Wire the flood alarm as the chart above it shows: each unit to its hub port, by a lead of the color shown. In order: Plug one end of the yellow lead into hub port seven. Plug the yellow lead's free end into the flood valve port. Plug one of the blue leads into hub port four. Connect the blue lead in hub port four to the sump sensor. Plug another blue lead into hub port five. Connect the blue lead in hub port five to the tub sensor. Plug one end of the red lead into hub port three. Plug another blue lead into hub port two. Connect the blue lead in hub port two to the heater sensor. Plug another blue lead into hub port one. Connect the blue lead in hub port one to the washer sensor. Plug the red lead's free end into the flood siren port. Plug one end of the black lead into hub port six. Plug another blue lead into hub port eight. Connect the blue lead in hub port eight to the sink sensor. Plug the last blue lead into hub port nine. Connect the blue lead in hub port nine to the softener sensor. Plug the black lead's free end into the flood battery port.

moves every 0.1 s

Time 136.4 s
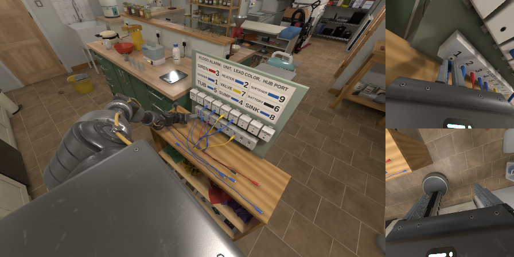C547 R627578216500600500567500425110e613489157 L506664434578536552563450440011e430592363 E548547

hold
hold
hold
hold
hold
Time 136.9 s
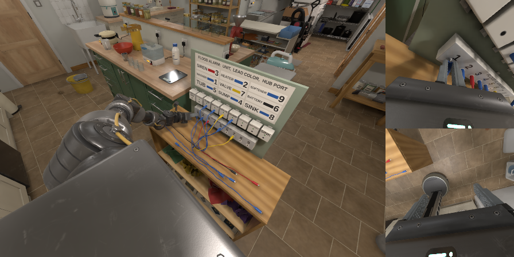C547 R627578216500600500567500425110e612489157 L506663436578534553563450440011e430592363 E548547

R499500500 L499499500
hold
R500500501 L502500503
L506501506
L507500507
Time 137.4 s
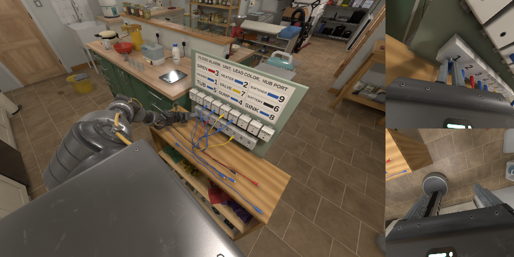C547 R627578216500600500567500425110e612489158 L507663436578534552562450440011e431593363 E548547

L507500507
R502501502 L507499508
hold
L504499506
L503499503
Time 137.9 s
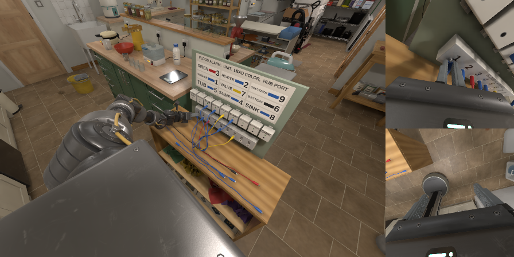C547 R627578216500600500567500425110e613489158 L507663437578535552562450440011e432593364 E548547

L502500502
L501500501
L502500500
hold
L501500501
